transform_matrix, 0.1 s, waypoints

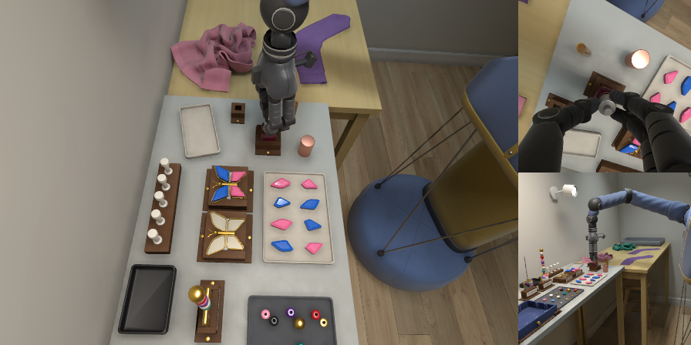R 734 -108 89, 0 3 -100, -18 98 3, 13, tips 0 -18 176, 15 16 177, -15 19 178. Camera 873 327 637, -14 -47 -87, -98 18 6
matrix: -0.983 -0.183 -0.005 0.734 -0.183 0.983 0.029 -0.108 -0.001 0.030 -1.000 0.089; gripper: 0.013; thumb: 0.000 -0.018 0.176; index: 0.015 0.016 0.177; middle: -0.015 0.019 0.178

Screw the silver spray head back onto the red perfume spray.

matrix: -0.925 0.379 0.015 0.732 0.379 0.925 0.028 -0.108 -0.003 0.031 -1.000 0.087; gripper: 0.000; thumb: 0.000 0.007 0.163; index: 0.015 -0.001 0.170; middle: -0.015 -0.003 0.168
